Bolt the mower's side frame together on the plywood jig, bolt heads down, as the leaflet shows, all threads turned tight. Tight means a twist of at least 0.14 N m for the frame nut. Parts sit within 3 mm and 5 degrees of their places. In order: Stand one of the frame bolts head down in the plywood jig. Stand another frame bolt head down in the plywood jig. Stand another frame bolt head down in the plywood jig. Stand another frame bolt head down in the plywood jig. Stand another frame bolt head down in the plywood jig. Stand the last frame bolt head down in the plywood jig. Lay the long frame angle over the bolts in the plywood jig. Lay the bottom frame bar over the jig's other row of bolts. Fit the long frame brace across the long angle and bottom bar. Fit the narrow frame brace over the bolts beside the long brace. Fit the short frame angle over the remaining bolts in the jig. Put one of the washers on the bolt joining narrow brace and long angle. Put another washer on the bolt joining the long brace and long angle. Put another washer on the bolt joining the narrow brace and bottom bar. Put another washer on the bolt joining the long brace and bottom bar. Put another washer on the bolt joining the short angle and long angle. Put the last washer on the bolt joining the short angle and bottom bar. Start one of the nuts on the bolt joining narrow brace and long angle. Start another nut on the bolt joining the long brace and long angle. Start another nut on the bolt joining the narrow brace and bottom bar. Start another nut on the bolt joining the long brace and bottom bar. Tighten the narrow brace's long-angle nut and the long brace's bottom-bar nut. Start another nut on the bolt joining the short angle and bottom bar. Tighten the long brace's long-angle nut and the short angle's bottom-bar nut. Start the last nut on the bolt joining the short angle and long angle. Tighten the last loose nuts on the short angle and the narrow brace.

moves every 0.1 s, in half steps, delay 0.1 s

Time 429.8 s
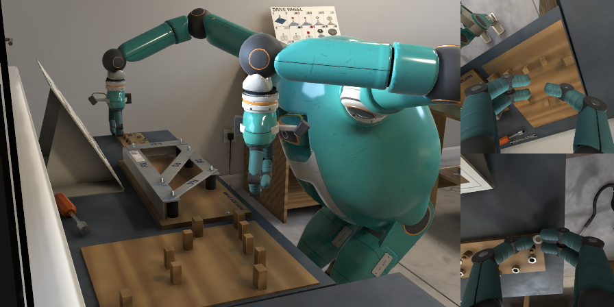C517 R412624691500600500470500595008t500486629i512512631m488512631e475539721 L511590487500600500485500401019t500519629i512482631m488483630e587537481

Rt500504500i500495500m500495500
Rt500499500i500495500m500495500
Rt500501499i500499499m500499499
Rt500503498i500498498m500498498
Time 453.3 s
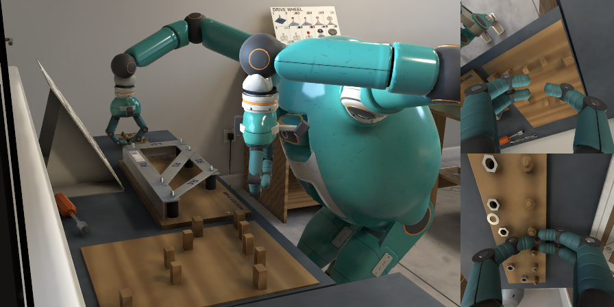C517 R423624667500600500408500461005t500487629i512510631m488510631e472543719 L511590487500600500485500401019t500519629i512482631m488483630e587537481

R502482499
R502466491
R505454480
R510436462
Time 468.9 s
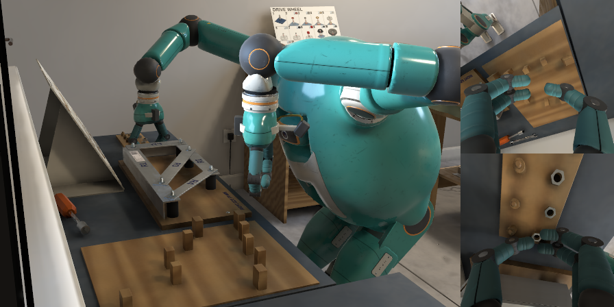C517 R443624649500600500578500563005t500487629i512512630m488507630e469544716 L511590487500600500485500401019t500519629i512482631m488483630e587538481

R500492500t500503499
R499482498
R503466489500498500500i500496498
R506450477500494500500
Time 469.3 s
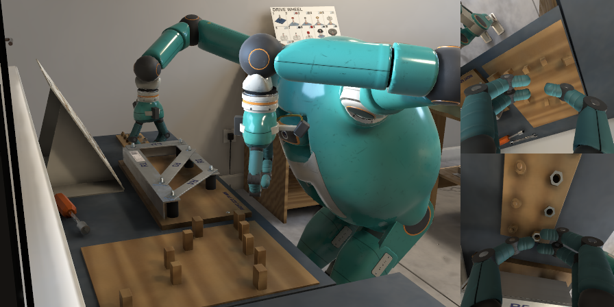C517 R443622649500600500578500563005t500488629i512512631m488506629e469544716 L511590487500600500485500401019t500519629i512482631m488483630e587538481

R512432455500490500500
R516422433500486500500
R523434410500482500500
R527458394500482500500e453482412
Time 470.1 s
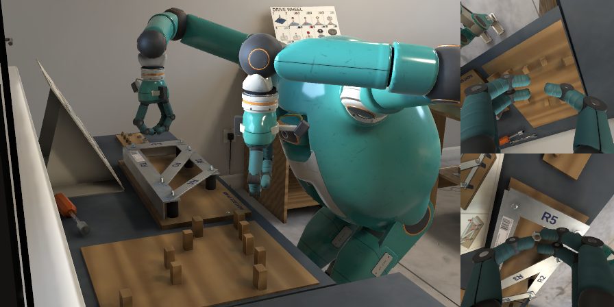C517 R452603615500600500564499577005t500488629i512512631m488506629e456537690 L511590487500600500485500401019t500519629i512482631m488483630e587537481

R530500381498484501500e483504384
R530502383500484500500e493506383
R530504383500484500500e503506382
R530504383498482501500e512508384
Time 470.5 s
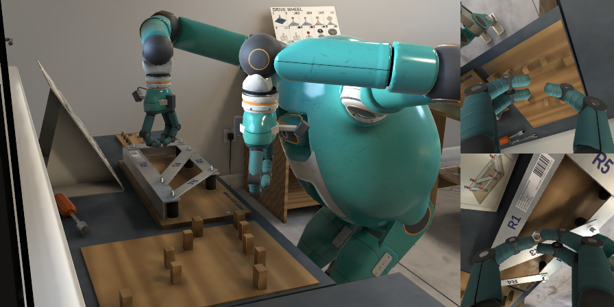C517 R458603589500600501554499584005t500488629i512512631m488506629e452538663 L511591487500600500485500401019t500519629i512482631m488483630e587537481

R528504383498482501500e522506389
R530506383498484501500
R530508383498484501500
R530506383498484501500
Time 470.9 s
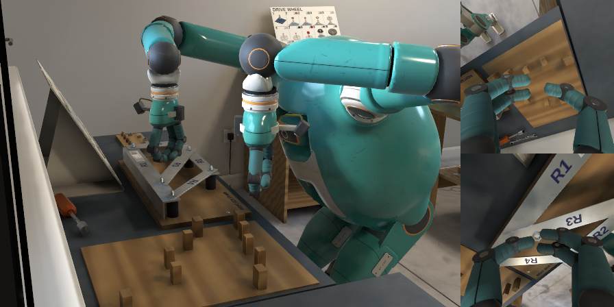C517 R465604563500600501542499591005t500488629i512512631m488506629e457540637 L511590487500600500485500401019t500519629i512482631m488483630e587537481

R530506389498484501500e560518393
R526506396498486501500e569514401
R519504422498490501500
R513502450498492501500
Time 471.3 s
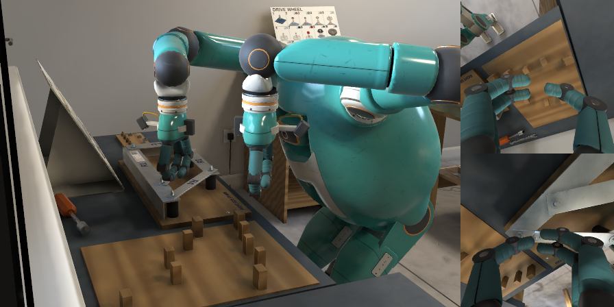C517 R472605539500600500531499595005t500488629i512512631m488506629e471544613 L511590487500600500485500401019t500519629i512482631m488483630e587538481

R506502477
R500500494
hold
hold
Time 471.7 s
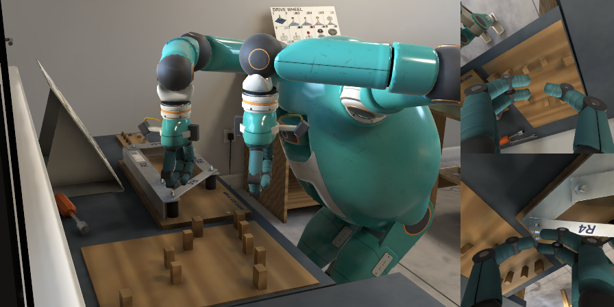C517 R473606532500600500528500596005t500488629i512512631m488506629e476546607 L511590487500600500485500401019t500519629i512482631m488483630e587537481

hold
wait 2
R494508502
R488516503i500495497m500499500
R490516503
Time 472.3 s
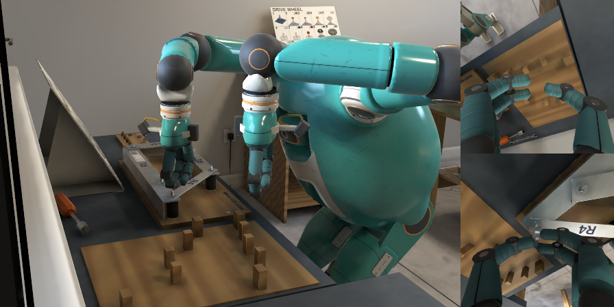C517 R473606532500600500528500596005t500488629i512512631m488506629e476547607 L511590487500600500485500401019t500519629i512482631m488483630e587537481

R496512501
R500512500
R500512500
hold
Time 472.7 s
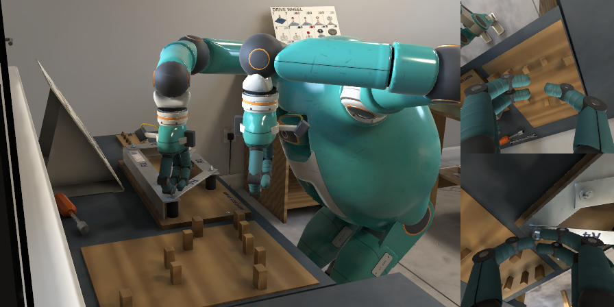C517 R472609532500600500528500596004t500487629i512512631m488505629e475548608 L511590487500600500485500401019t500519629i512482631m488483630e587537481

R500502500
hold
hold
hold
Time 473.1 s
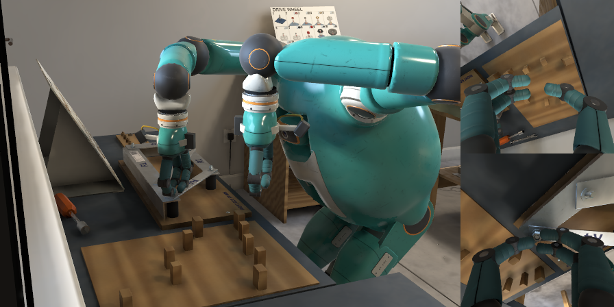C517 R472610533500600500528500596004t500487629i512512631m488505629e475549608 L511590487500600500485500401019t500519629i512482631m488483630e587537481

R499502496500546500500t500505498i500493497m500499499
R498502494500592500500m500498499e508492493
R496502495500608500500
R496502495500608500500
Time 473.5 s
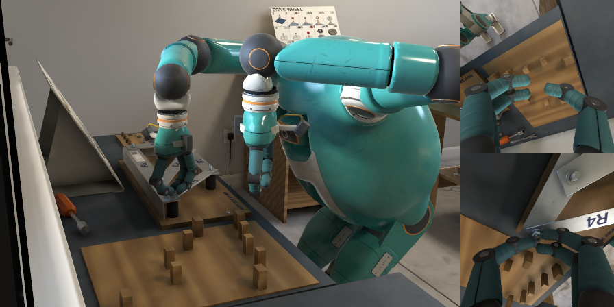C517 R471610532500600500566501575003t500488630i512512631m488504629e476548607 L511590487500600500485500401019t500519629i512482631m488483630e587537481

R497502497502608499500t500505497i500492496
R495502497500608500500e507492494
R495502497500608500500
R496502499500608500500
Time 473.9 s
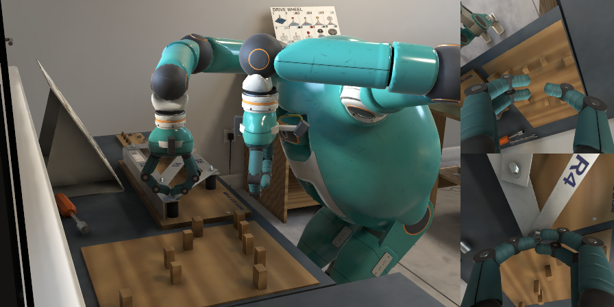C517 R470610532499600500600501504003t500488630i512512631m488504628e477547606 L511590487500600500485500401019t500519629i512482631m488483630e587537481

R496502501500610500500e501494498
R496502501500608500500
R496500501500608500500
R497500503500608500500e499490502
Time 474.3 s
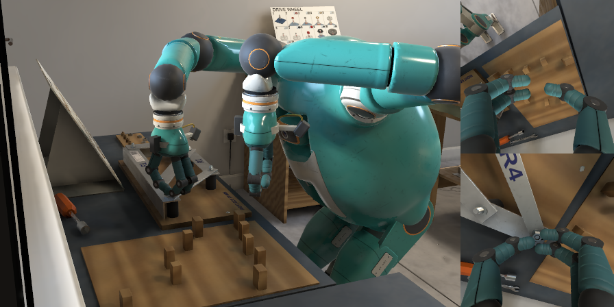C517 R469610532500600500570501429003t500488630i512512631m488504628e478546606 L511590487500600500485500401019t500519629i512482631m488483630e587537481

R497500503498608501500
R499500504498610501500e498486507
R501502504500610500500
R501502504500608500500e502486501
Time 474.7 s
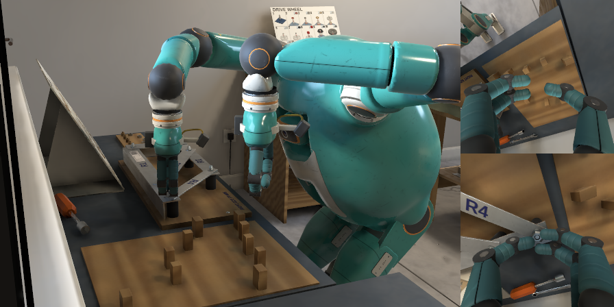C517 R469610533500600500496500400003t500488630i512512631m488504628e477544607 L511590487500600500485500401019t500519629i512482631m488483630e587537481

R503500503500608500500
R503500503500608500500e502486501
R502500501500610500500
R504500501500610500500e508484498
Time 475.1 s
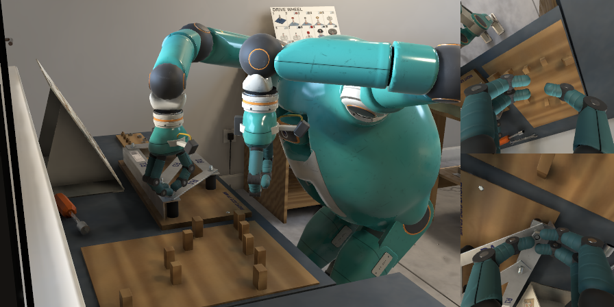C517 R469610534500600500424500435003t500488630i512512631m488504628e477541608 L511590487500600500485500401019t500519629i512482631m488483630e587537481

R506500500498608501500
R506502500500608500500
R506500498500610500500e511486495
R505500496500608500500
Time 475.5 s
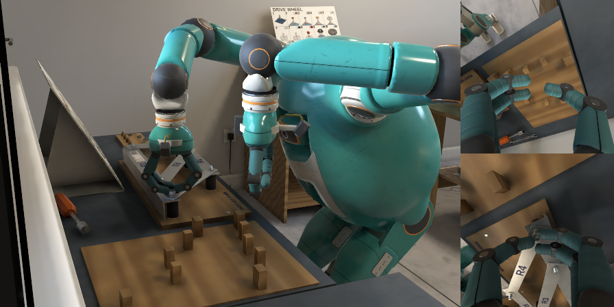C517 R470611535500600500401500511003t500488630i512512631m488504628e478538608 L511590487500600500485500401019t500519629i512482631m488483630e587537481

R505500496500608500500e515484495
R505502496500608500500
R505502494500606500500
R505500494500602500500t500504498i500494497e516490491
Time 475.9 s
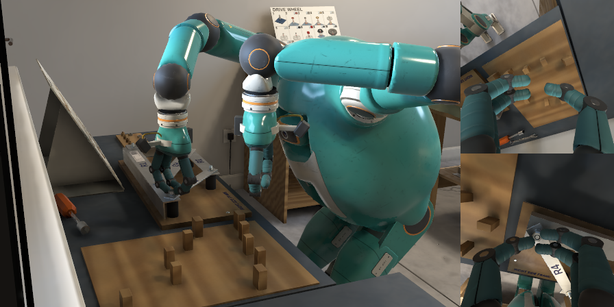C517 R471611534500600500440500580003t500488630i512512631m488504628e481535606 L511590487500600500485500401019t500519629i512482631m488483630e587538481

R503500497500564500500t500501499i500498499
R501500498500524500500t500499500i500501500m500501500
Rt500497500i500502500m500502500
R500502500500498500500t500496500i500503500m500504500
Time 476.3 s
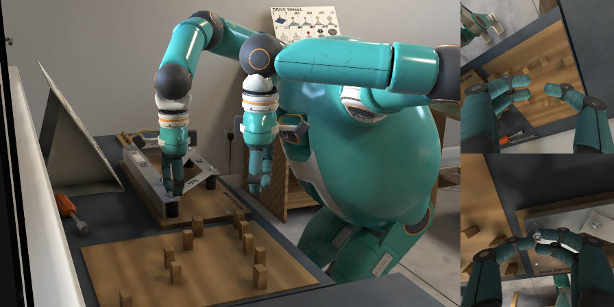C517 R472610533500600500475500597004t500488629i512513631m488504628e484533605 L511590487500600500485500401019t500519629i512482631m488483630e587537481

Rt500495500i500504500m500505500
R500500500i500505500m500510501
Ri500502500m500509502
Ri500500499
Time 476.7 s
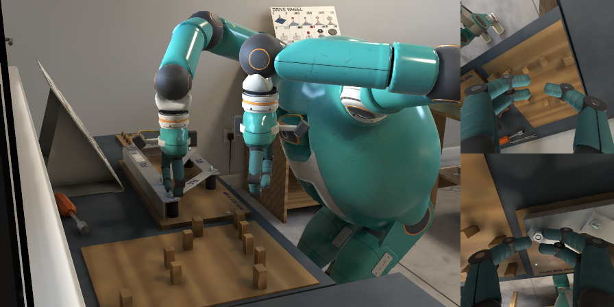C517 R472611533500600500474500597014t500483629i512517631m488511629e484533605 L511590487500600500485500401019t500519629i512482631m488483630e587537481

hold
Ri500499500
Rt500499500i500501500m500502500
Ri500501500
R500496500m500502500
R499478502500498500500
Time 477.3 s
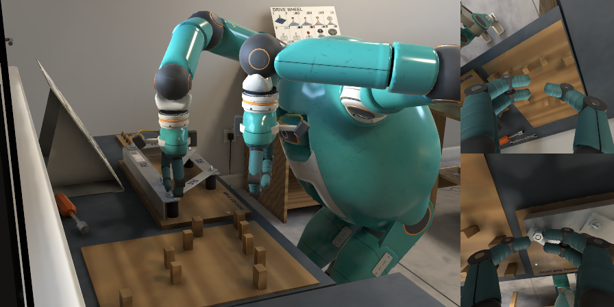C517 R472611533500600500474500597018t500482629i512518631m488516630e484533605 L511590487500600500485500401019t500519629i512482631m488483630e587537481

R497462511500490500500
R490468545500472500500
R480484581500456500500e456444576
R473494606500446500500e449444594
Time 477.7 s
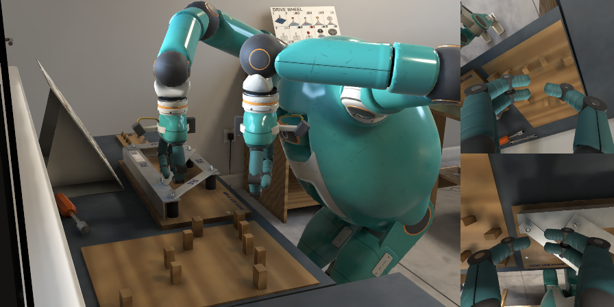C517 R471605538500600500465500594019t500482629i512518630m488517630e481528610 L511590487500600500485500401019t500519629i512482631m488483630e587537481

R472498619500442500500e446456606
R471500621502442499500e449470609
R471500621502442499500e456480611
R471502621502442499500e462486613
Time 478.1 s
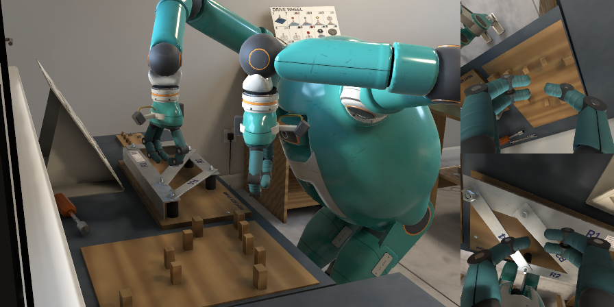C517 R464604566499600499425500567019t500482629i512518630m488517630e469518633 L511590487500600500485500401019t500519629i512482631m488483630e587537481

R472502623502442499500e469494615
R472500623502440499500e477500619
R471502621502440499500e485508619
R471500621502442499500e496510620
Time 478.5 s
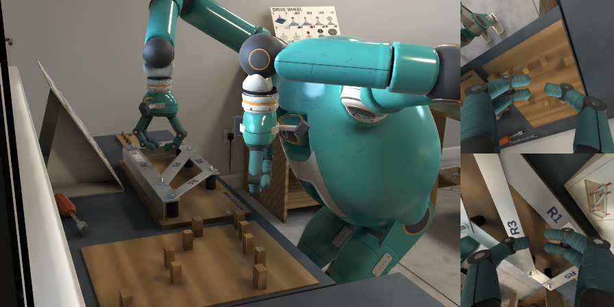C517 R457604592500600499404500528019t500482629i512518630m488517630e462516659 L511590487500600500485500401019t500519629i512482631m488483630e587537481

R471500621502442499500
R471500621502440499500
R471502621502442499500
R472502623502442499500e532528616
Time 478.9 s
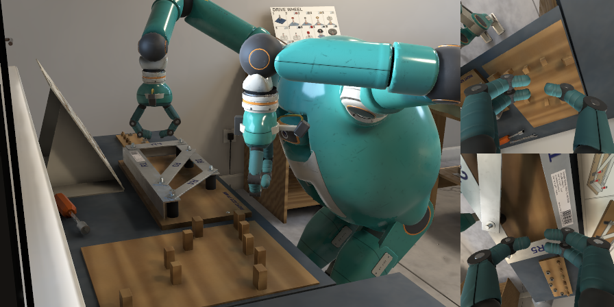C517 R452604616500600499401500489019t500482629i512518630m488518630e463520686 L511590487500600500485500401019t500519629i512482631m488483630e587537481

R471500621502440501500e540532609
R470504619501438502500e547538603
R472514617502438499500e550538592
R478542596502434499500
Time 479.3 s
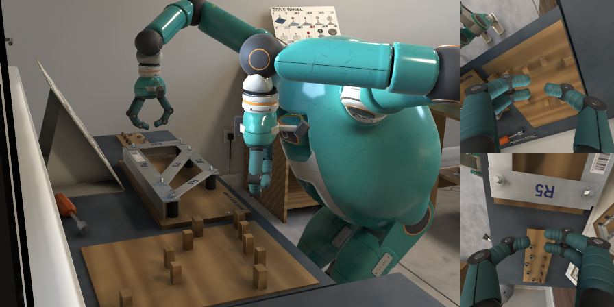C517 R444605646500600499419499442019t500482629i512518630m488518630e471528711 L511590487500600500485500401019t500519629i512482631m488483630e587537481

R484568572502432499500
R488568539502448499500
R494552514501466502500
R499528502501484502500
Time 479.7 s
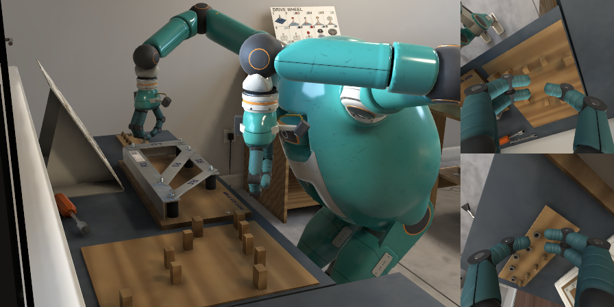C517 R441618659500600500450500413019t500482629i512518630m488518630e476535721 L511590487500600500485500401019t500519629i512482631m488483630e587537481

hold
hold
R500500500500500500500
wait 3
R502510499
R502518499
